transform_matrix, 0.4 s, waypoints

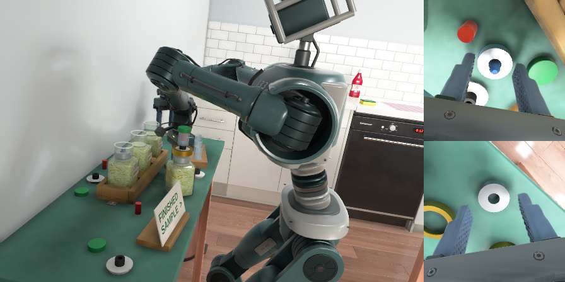R 509 -537 48, 0 0 -100, -61 -79 0, 55. L 351 -122 32, 0 0 -100, 60 -80 0, 46. Base. Camera 145 936 485, 9 -95 -31, -98 -13 11
right matrix: 0.790 -0.613 0.003 0.509 -0.613 -0.790 0.002 -0.537 0.001 -0.004 -1.000 0.048; gripper: 0.055
left matrix: 0.798 0.603 0.004 0.351 0.603 -0.798 0.001 -0.122 0.004 0.001 -1.000 0.032; gripper: 0.046
base: 0.000 0.000 0.000

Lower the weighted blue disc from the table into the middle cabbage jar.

right matrix: 0.791 -0.612 -0.001 0.509 -0.612 -0.791 -0.003 -0.536 0.001 0.003 -1.000 0.049
left matrix: 0.800 0.601 0.006 0.351 0.601 -0.800 -0.001 -0.122 0.004 0.005 -1.000 0.032; gripper: 0.008
